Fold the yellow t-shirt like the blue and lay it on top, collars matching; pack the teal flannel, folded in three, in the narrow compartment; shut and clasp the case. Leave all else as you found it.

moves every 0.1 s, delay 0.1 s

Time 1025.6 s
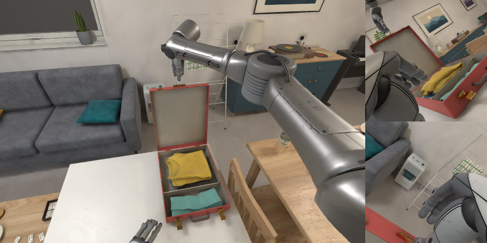C540 R493594449500600500481500598030t515528634i525574635m506574635r489574632e548548350 L472683303524579557470561427104t509510633i525387635m506387636r489387631e430639176 E487540

hold
R501500498
hold
hold
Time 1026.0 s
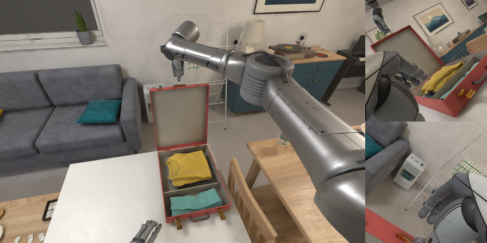C540 R493594449500600500481500598030t515528634i525574635m506574635r489574632e549549350 L471684303523579557470561427104t509510633i525387635m506387636r489387631e430639176 E487540

L501499500
R501499498 L502499500
hold
hold
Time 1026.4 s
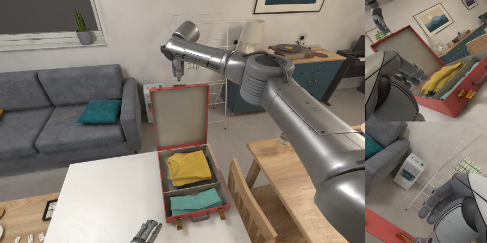C540 R494594449500600500481500598030t515528634i525574635m506574635r489574632e549549350 L472683303523579557470561427104t509510633i525387635m506387636r489387631e431639176 E487540

R501499498
hold
R501501498t500503500i500498500m500497500r500496500
R500504497t501504500i500496500m500495500r500495500
R500506496t501504500r500494500
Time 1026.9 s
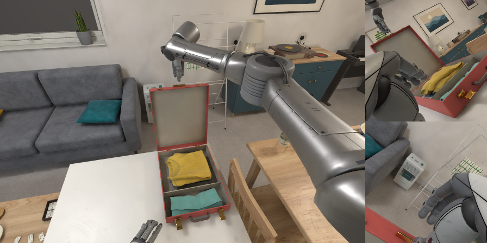C540 R494595449500600500481500598025t515530634i525572635m506571635r489571632e549549350 L472683303523579557470561427104t509510633i525387635m506387636r489387631e431639176 E487540

R501507496t501504500i500496500m500495500r500494500
R501507496i500496500m500496500r500496500
R501508496499500500500t500503500i500496500
R501509495t500499500i500501500m500499500
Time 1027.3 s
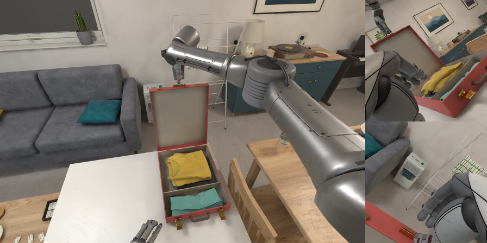C540 R494598448500600500481500598016t516534634i525567635m506566635r489566632e551551350 L472683303523579557470561427104t509510633i525387635m506387636r489387631e431639176 E487540

R500508495t500504499i500498499m500498499
R500506496t500500501i500499500m500499500
R500504497t499500500i500501500
R501503497t500506499i499498500m500498500
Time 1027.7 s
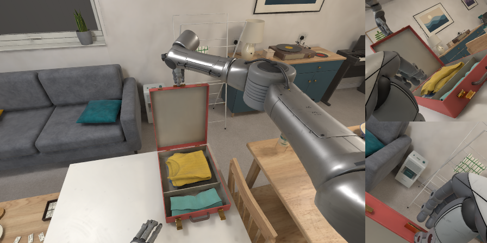C540 R494602447500600499481501598015t516535634i525566635m506565635r489565632e552553350 L472683303523579557470561427104t509510633i525387635m506387636r489387631e431639176 E487540

R501502498t500502500i500500501m500501500
Rt500503500i500499500m500499500
R500500498t500498501m500501500
Ri500499500
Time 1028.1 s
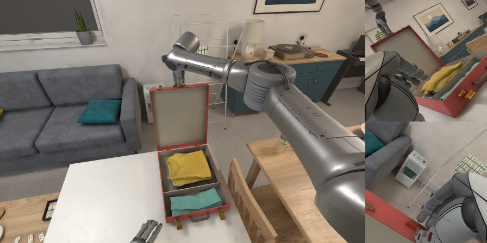C540 R494603447500600499481501598011t516537634i525565635m506564635r489565632e552553350 L472684303523579557470561427104t509510633i525387635m506387636r489387631e431639176 E487540

hold
hold
R501497495501500500500t500499500
R501496492502500500500
R502497489502500500500
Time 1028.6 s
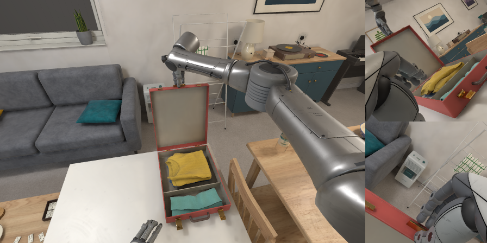C540 R494602446500600501481499598012t516536634i525565636m506565635r489565632e555553350 L472684303523579557470561427104t509510633i525387635m506387636r489387631e431639176 E487540

R503497487502500500500e515498500
R503497484e518497498
R504497481502500501500e521498500
R505498479502500501500
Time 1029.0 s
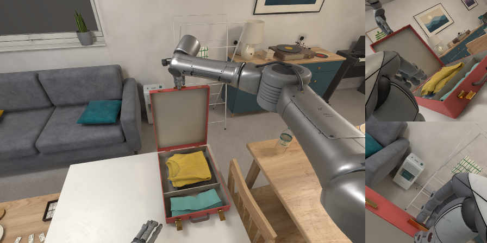C540 R495602440500600504481496598013t516536634i525565636m506565635r489565632e563553349 L472684303523579557470561427104t509510633i525387635m506387636r489387631e431639176 E487540

R504497478502500501500
R504497477502500500500
R504498476502500500500m500500501
R504499475503500501500
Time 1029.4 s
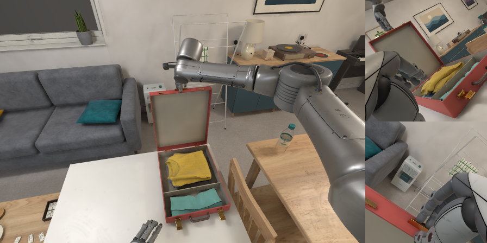C540 R497601433499600507481493598013t516536634i525565636m506565635r489565632e571553348 L472684303523579557470561427104t509510633i525387635m506387636r489387631e431639176 E487540

R505499475505500501500
R505500474506500501500
R505500473506500502500m500500499
R505501473506500502500
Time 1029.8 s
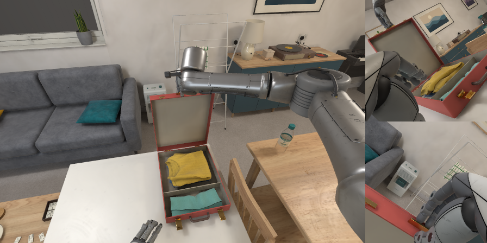C540 R498601423498599515482484597013t516536634i525565636m506565636r489565632e581556346 L472684303523579557470561427104t509510633i525387635m506387636r489387631e431639176 E487540

R505502474506500501500e517505494
R504503474506499501500
R504503474506499501500
R504504474506500501500
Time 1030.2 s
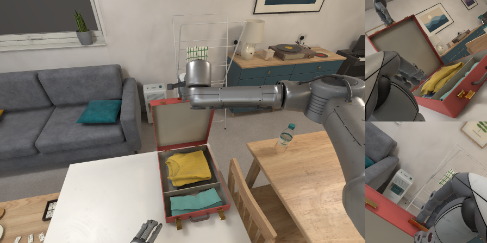C540 R501602412495596526482474595013t516536634i525565636m506565635r489565632e591559342 L472684304523579557470561427104t509510633i525387635m506387636r489387631e431639176 E487540

R504504475506500501500
R504505476506500501500
R504505478506500501500e509510494
R503505479505500501500e507508495
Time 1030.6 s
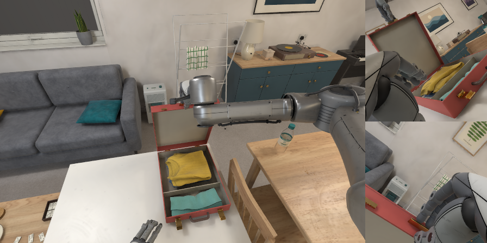C540 R502604403494594535483465592013t516536634i525565636m506565635r489565632e596564339 L472684304523579557470561427104t509510633i525387635m506387636r489387631e430639176 E487540

R503505481505500501500e507508495
R502505484504500501500
R502504487503500500500
R501503490502500500500
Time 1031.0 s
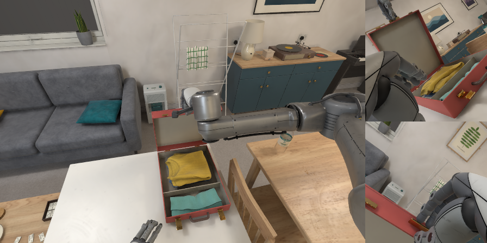C540 R503606397492591540483459590013t516536634i525565636m506565635r489565632e599567337 L472684304523579557470561427104t509510633i525387635m506387636r489387631e431639177 E487540

R501502492502500500500
hold
R500499497
hold
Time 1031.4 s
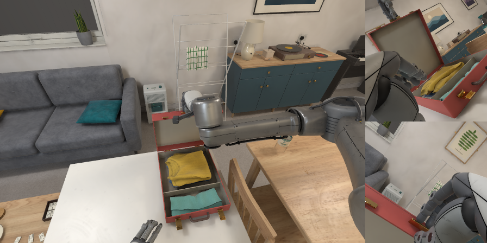C540 R504607395492591542483457589013t516536634i525565636m506565635r489565632e600569336 L472684304523579557470561427104t509510633i525387635m506387636r489387631e431639177 E487540

hold
hold
hold
R499499499
hold
R499498499
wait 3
R499499501499500500500t499497500i500504500m500503500r500504500
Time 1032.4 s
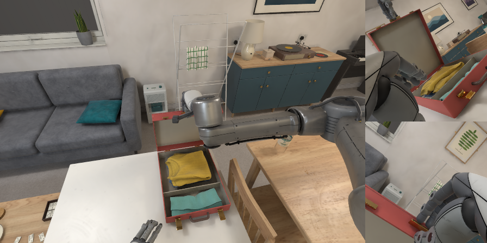C540 R503606395492591542483458589013t516536634i525565636m506565635r489565632e600569337 L472684304523579557470561427104t509510633i525387635m506387636r489387631e431639177 E487540

R499499502498499500500t499493500i500507500m500507500r500507500
R499498503496499499500t498490500i500510500m500510500r500510500
R499498503495500499500t498491500i500509500m500509500r500509500
R499498503494500499500
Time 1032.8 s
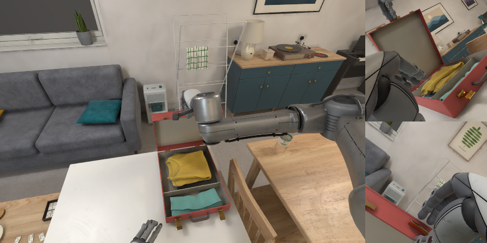C540 R503606397493593537482462591032t515527634i525575636m506575635r489576632e599567337 L472684304523579557470561427104t509510633i525387635m506387636r489387631e431639177 E487540

R499499503492500498500
R499498503492500498500
R498499503492500498500
R499499502492500499500e495489504
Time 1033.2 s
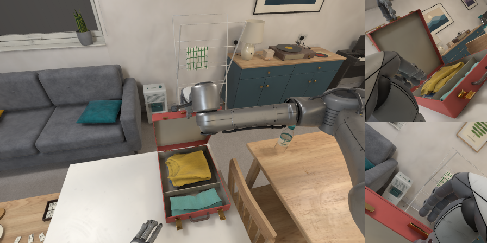C540 R503607398495596526481473595037t514524634i525577636m506577635r489578632e597563339 L472684304523579557470561427104t509510633i525387635m506387636r489387631e431639177 E487540

R499500500493500499500
R500501497494500499500
R501501494496500499500
R501502491499500500500
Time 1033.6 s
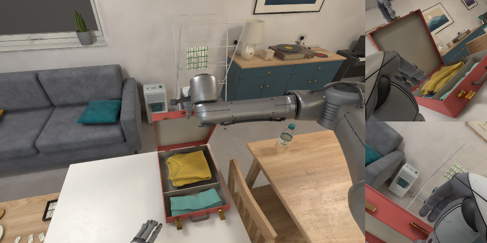C540 R503607398496598518481481596037t514524634i525577636m506577635r489578632e596561339 L472684304523579557470561427104t509510633i525387635m506387636r489387631e431639176 E487540

R501503488502500500500
R502505485503500500500
R503506483503500500500
R503508480504500501500
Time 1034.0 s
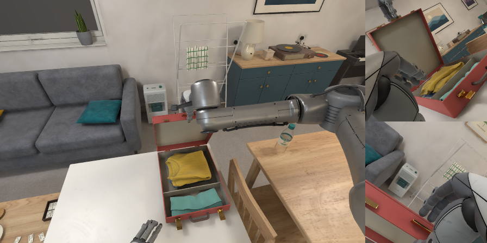C540 R504609392496598521481479596037t514524634i525577636m506577635r489578632e599563338 L472684304523579557470561427104t509510633i525387635m506387636r489387631e431639176 E487540

R503509479504500501500
R504510478504500501500e507511494
R504511478504500501500e507510494
R504512478505500501500e506512494
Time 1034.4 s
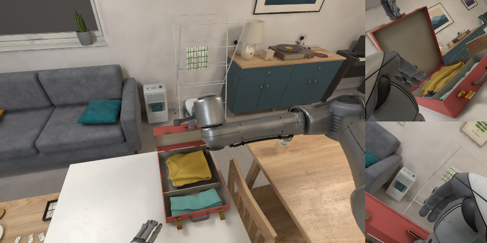C540 R506614384494596527482472594038t514524634i525577636m506577635r489578632e602568335 L472684304523579557470561427104t509510633i525387635m506387636r489387631e431639177 E487540

R503512478505500500500
R503513478504500500500
R503513479504500501500
R504514479504500501500
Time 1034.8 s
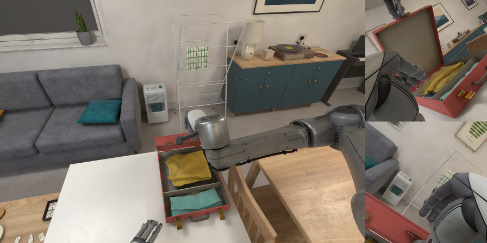C540 R507619376493594534482466592038t514524634i525577636m506577635r489578632e604574333 L472684304523579557470561427104t509510633i525387635m506387636r489387631e431639177 E487540

R503514479504500501500
R503515480504500501500
R503515481504500501500e501515493
R503516481504500500500
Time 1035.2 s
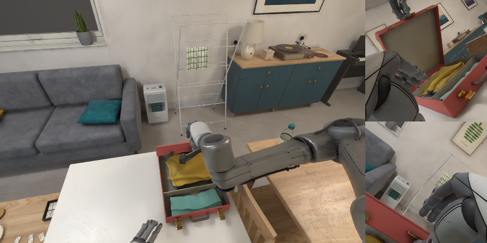C540 R509625368492592539483460590038t514524634i525577636m506577635r489578632e605582329 L472684304523579557470561427104t509510633i525387635m506387636r489387631e430639177 E487540

R503516481504500500500
R503517482504500501500
R503517482504500501500t500500499
R503518483504500501500
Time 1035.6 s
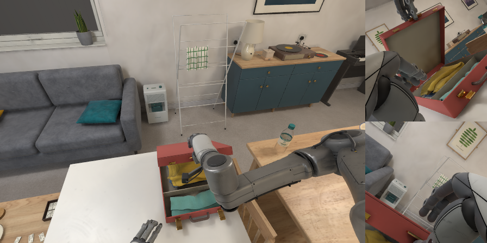C540 R510632361491589545483455587038t514523634i525577636m506577635r489578632e606590325 L472684304523579557470561427104t509510633i525387635m506387636r489387631e430639177 E487540

R502518484504500500500e500516492
R502517485504500500500e499514493
R502516486504500500500t500501500e500513492
R502515488503500501500e500512492
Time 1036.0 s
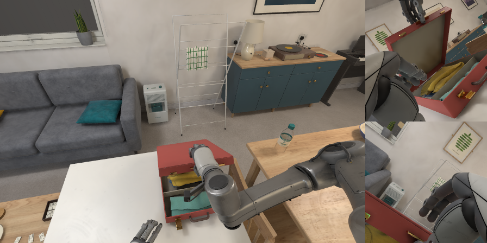C540 R511639356491586550483449585039t514523634i525577636m506577635r489578632e606596322 L472684304523579557470561427104t509510633i525387635m506387636r489387631e430639177 E487540

R502513489502500501500
R501510491502500501500t500502500
R500509493502500500500
R500507494
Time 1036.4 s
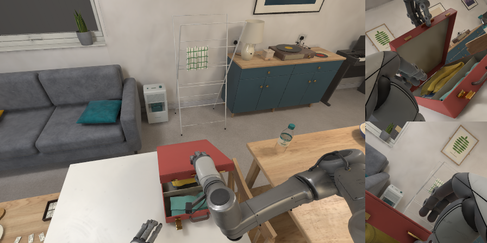C540 R512644353490585552484447583038t514523634i525577636m506577635r489578632e606600319 L472684304523579557470561427104t509510633i525387635m506387636r489387631e430639177 E487540

R500505495501500500500
Rt500501501
hold
Rt500502500
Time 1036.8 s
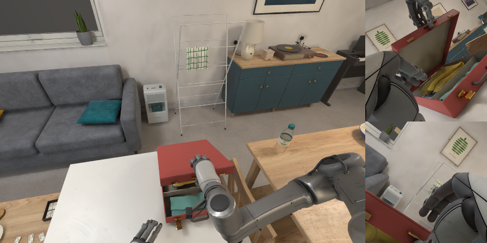C540 R512646352490584553484446583038t514524634i525577636m506577635r489578632e606601318 L472684304523579557470561427104t509510633i525387635m506387636r489387631e430639177 E487540

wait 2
R500500498
R500502497
R500506495501500500500
R500509493502500500500
R501512491502500500500
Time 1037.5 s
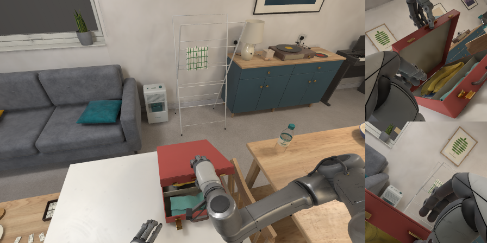C540 R512647350490584554484445582037t514524634i525577636m506577635r489578632e606603317 L472684304523579557470561427104t509510633i525387635m506387636r489387631e430639177 E487540

R501515490503500501500e498509494
R501517489503500501500e498509494
R501518489503500500500e498511493
R502519490503500500500e498512491
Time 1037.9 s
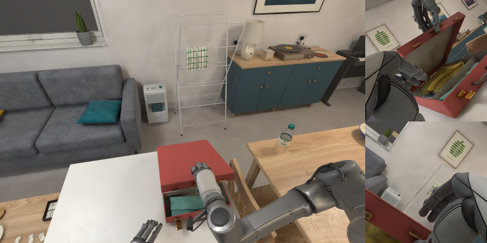C540 R513654347489581557485442580037t514524634i525577636m506577635r489578632e605608314 L472684304523579557470561427104t509510633i525387635m506387636r489387631e430639177 E487540

R502520490503500501500e498512491
R501520490503500501500e497511492
R501521491503500500500
R501520492503500500500t500501499
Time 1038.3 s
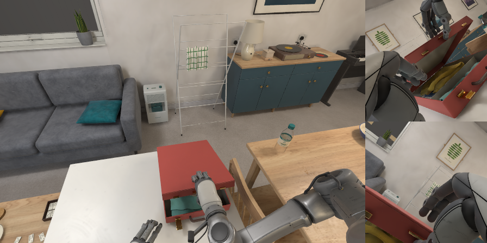C540 R513662343488579561485438577037t514524634i525577636m506577635r489578632e604613310 L472684304523579557470561427104t509510633i525387635m506387636r489387631e430639177 E487540

R501520492502500501500
R501520493502500501500
R501520494502500500500e495509495
R501519494502500500500e494508496
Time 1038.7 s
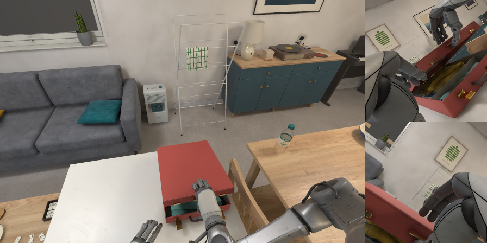C540 R514671341488576563486435575037t514524634i525577636m506577635r489578632e602617307 L472684304523579557470561427104t509510633i525387635m506387636r489387631e430639177 E487540

R501517495502500500500e494508496
R500516496502500500500t500500501
R500515496502500500500
R501513496502500501500
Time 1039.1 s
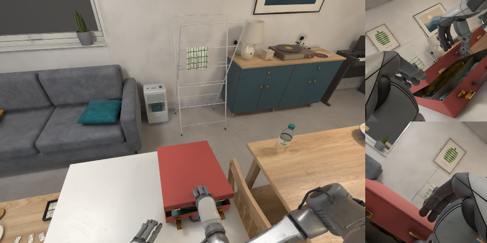C540 R514678340488574566486433573039t514523634i525577636m506577635r489578632e600621305 L472684304523579557470561427104t509510633i525387635m506387636r489387631e430639177 E487540

R500512497
R500511498501500500500t500502500
R500510498501500500500
R500508498501500500500t501503499
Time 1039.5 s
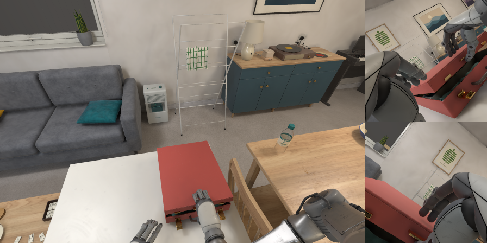C540 R514683339487573568486431571039t514523635i525577636m506577635r489578632e598623303 L472684304523579557470561427104t509510633i525387635m506387636r489387631e430639177 E487540

R500507498501500500500
R500507498e496502501
R500506498
R500505499501500500500
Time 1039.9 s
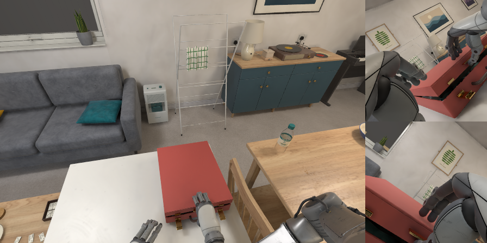C540 R514687338487572568486430570037t514524634i525577636m506577635r489578632e597624302 L472684304523579557470561427104t509510633i525387635m506387636r489387631e430639177 E487540

R500505499
R500504499t500501500
R500503499
R500503499
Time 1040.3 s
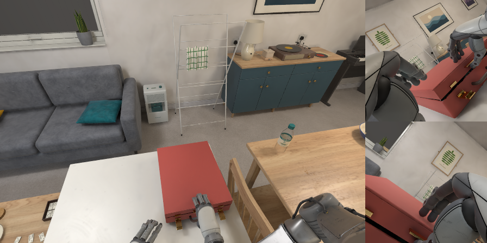C540 R514689338487571569486430570037t514524634i525577636m506577635r489578632e596625301 L472684304523579557470561427104t509510633i525387635m506387636r489387631e430639177 E487540

R499503499501500500500
R499503499
hold
Rt500500501
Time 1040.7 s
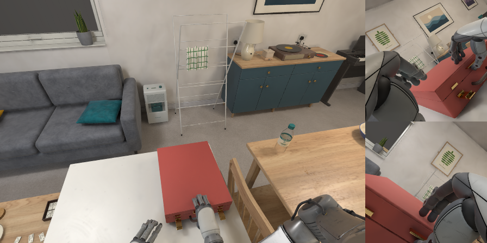C540 R514690338487571570486429569037t514525634i525577636m506578635r489578632e595626301 L472684304523579557470561427104t509510633i525387635m506387636r489387631e430639177 E487540

R500500499t500499500
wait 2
Ri499508501m500506501r500507501
Rm500508502
Ri499508500m499508501r499508501
Ri500508500m499508501r498508501
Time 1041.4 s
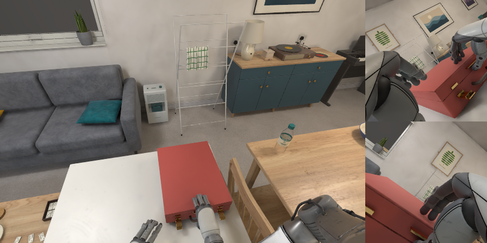C540 R514691338487571570486429569045t514524634i524585637m506585637r489584633e595626301 L472684304523579557470561427104t509510633i525387635m506387636r489387631e430639177 E487540

Ri500508500m499508501r498508500
Ri500508500m500508501r499508500
Ri500508499m500508500r500508500
Ri500508499m500508500r500508500
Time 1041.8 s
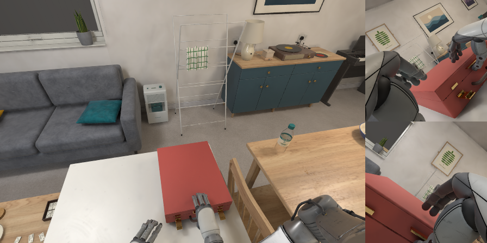C540 R514691338487571570486429569055t514524634i524595636m505594638r487594633e595626301 L472684304523579557470561427104t509510633i525387635m506387636r489387631e430639177 E487540

Ri501508499m500508500r500508499
Ri501508499m500508500r499508499
Ri501508498m500508499r499508499
Ri500508498m500508499r499508499
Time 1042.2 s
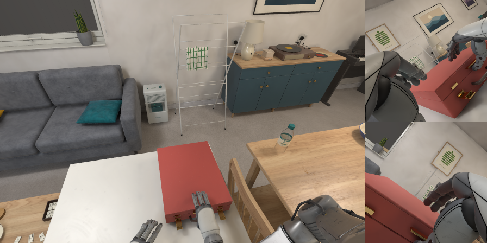C540 R514691338487571570486429569065t514524634i525605635m506605638r486605632e595626301 L472684304523579557470561427104t509510633i525387635m506387636r489387631e430639177 E487540

Ri500508498m500508499r500508498 Lt500499500i500496499m500492499r499492498
Ri500508498m500508499r500508498 Lt501494501i500497499m499492498r497492498
Ri501508497m500508498r500508498 Lt502486503i500497499m499492498r497492498
Ri501508497m500508498r499508498 Lt502484503i501497499m499492498r497492497
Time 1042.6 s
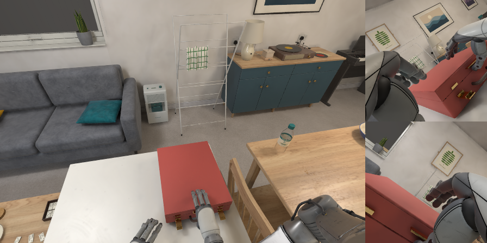C540 R514691338487571570486429569076t514524634i525616632m506615636r486615630e595626301 L472684304523579557470561427104t509506634i525385634m506380634r487379629e430639177 E487540

Ri501507497m500508498r499508497 Lt502485502i501497499m500492498r499492497
Ri501507497m500508498r499508497 Li500497498m500492497r499493497
Ri501507496m500508497r500508497 Li500497499m500492497r499493496
Ri500507496m500508497r500507497 Lt501497500i500497499m500492497r499493496
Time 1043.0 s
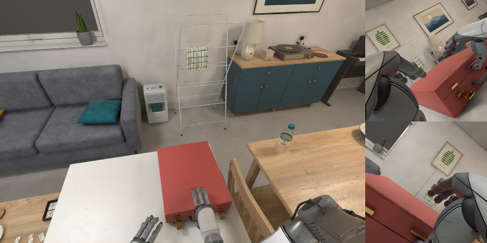C540 R514691338487571570486429569085t514524634i526625628m506626634r485626627e595626301 L472684304523579557470561427096t512489636i525383633m505370631r485370626e430639177 E487540

Ri500507496m500508497r500507496 Lm500492497r500493496
Ri500507496m500508497r499507496 Lt500499499i500497498m500492496r500493496
Ri501507496m500508496r499507496 Lt500501499i500497498m500493496r500493495
Ri501507495m500508496r499507496 Lt500502499m500495497r499493495
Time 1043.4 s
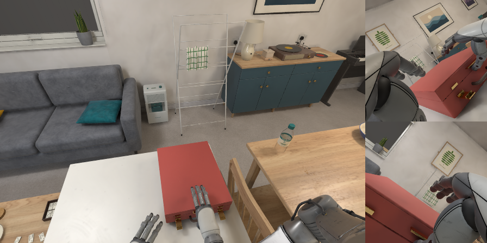C540 R514691338487571570486429569095t514524634i527634623m506636630r484635622e595626301 L472684304523579557470561427101t512487636i525380632m505360627r484361620e430639177 E487540

Ri501507495m500507496r500507495 Li501493497m500497499r499494495
Ri500506496r500506496 Lt500502500i501493497
Rm500503498 Lt499503500i501494497m500498500
Ri500503497m500502499r500502499 Lt499505500m500497499
